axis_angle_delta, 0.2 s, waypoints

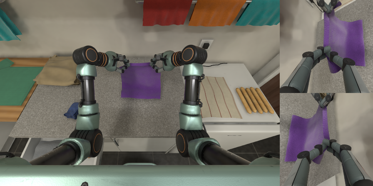R 617 -72 367, 52 54 -66, 79 0 62, 0, tips 0 -7 146, 12 -2 145, -12 7 147. L 618 71 363, 51 -55 -66, -78 1 -62, 0, tips 0 6 146, 12 3 145, -12 -7 147. Base. Head 0 56. Camera 125 0 829, 55 0 -83, 0 -100 0

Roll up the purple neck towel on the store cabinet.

right position: 0.0 0.0 0.0; thumb: 0.0 1.6 -0.8; index: 0.0 -1.0 -0.5; middle: 0.0 -1.4 -0.7
left position: 0.0 0.0 0.0; rotation: 0.99 0.14 0.02 0.5; thumb: 0.0 -1.7 -0.9; index: 0.0 0.9 -0.4; middle: 0.0 1.4 -0.6
base: 0.0 0.0 0.0
